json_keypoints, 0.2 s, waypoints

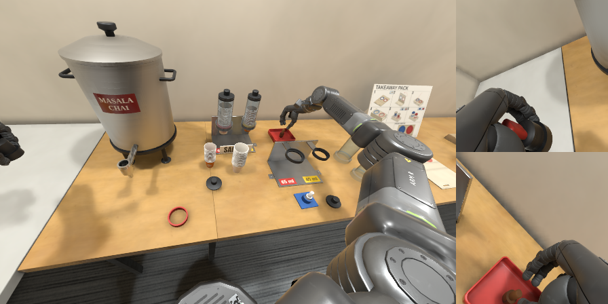R 541 -670 85, 1 0 -100, 99 -14 1, 23, tips 15 27 124, 24 65 126, 6 65 126, -10 42 59, -22 41 53. L 614 235 214, 0 0 -100, -100 -7 0, 36, tips 14 -20 124, 23 -71 125, 6 -71 125, -10 -43 56, -22 -41 51. Head -32 36. Camera 156 -48 499, 58 -42 -70, -51 -85 9
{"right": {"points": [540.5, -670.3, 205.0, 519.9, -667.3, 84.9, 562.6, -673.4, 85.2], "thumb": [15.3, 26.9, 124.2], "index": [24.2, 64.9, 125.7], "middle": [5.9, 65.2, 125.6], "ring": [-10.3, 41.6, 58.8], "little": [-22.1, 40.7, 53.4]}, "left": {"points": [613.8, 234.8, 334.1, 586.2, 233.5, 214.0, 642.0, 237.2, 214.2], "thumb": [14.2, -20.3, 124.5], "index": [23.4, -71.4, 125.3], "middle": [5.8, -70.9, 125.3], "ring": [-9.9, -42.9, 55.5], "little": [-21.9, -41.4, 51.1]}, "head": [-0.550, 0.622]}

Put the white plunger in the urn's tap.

{"right": {"points": [528.8, -669.4, 249.3, 507.2, -667.6, 129.2, 551.7, -670.9, 129.4], "thumb": [15.3, 26.8, 124.2], "index": [24.2, 65.9, 125.7], "middle": [5.9, 67.0, 125.6], "ring": [-10.3, 41.6, 62.8], "little": [-22.1, 40.7, 56.4]}, "left": {"points": [613.7, 235.3, 333.9, 593.8, 234.2, 213.8, 634.3, 236.9, 213.9], "thumb": [16.4, -38.5, 121.1], "index": [22.5, -61.8, 123.3], "middle": [6.5, -63.4, 122.9], "ring": [-10.1, -42.8, 55.6], "little": [-21.3, -41.0, 51.5]}}
